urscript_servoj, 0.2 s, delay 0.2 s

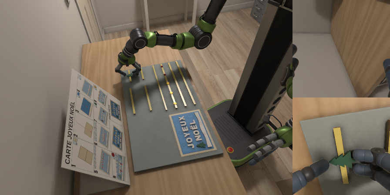R joints 10 17 94 -8 -70 -169, 625 -330 22, 3 -1 -100, -93 36 -3, 32, tips 0 -25 130, 12 24 131, -12 24 131. L joints 35 -10 134 18 -99 -31, 492 370 144, 94 -5 -34, -34 2 -94, 126, tips 0 75 145, 12 -74 147, -12 -74 147. Torso joints 611. Base. Camera 869 469 776, -25 -61 -76, -88 47 -9
servoj([0.1712, 0.2961, 1.6455, -0.1394, -1.2253, -2.9420]) # right
rq_move(191) # right
set_thumb([0.000, -0.025, 0.130]) # right
set_index([0.012, 0.024, 0.131]) # right
set_middle([-0.012, 0.024, 0.131]) # right
servoj([0.6149, -0.1804, 2.3439, 0.3197, -1.7292, -0.5448]) # left
rq_move(0) # left
set_thumb([0.000, 0.075, 0.145]) # left
set_index([0.012, -0.074, 0.147]) # left
set_middle([-0.012, -0.074, 0.147]) # left
set_torso([0.611])
set_base([0.000, 0.000, 0.0000])

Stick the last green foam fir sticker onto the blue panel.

rq_move(212) # right
set_thumb([0.000, -0.020, 0.130]) # right
set_index([0.012, 0.019, 0.131]) # right
set_middle([-0.012, 0.019, 0.131]) # right
set_base([0.000, 0.000, 0.0003])
